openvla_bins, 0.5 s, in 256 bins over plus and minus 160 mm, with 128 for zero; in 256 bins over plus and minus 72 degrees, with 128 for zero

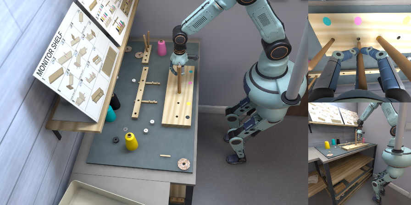R 137 -163 1475, 5 65 76, -62 61 -49, 6, tips 0 -10 147, 9 6 146, -11 7 147. Base. Camera 2053, -8 -61 -79

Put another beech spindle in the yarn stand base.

135 134 135 128 126 130 0 128 128 128 128 128 128 128 128 128 128 128 128
